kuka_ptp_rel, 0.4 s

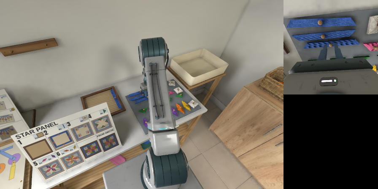R joints 18 52 -6 94 9 34 -29, 571 -207 55, 0 0 -100, 1 -100 0, 24. Torso joints 569. Base. Camera -6 117 798, 60 -28 -75, -43 -90 0

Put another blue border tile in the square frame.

PTP_REL {A1 0.10, A2 0.78, A3 0.12, A4 -0.24, A5 0.04, A6 -0.53, A7 -0.05}
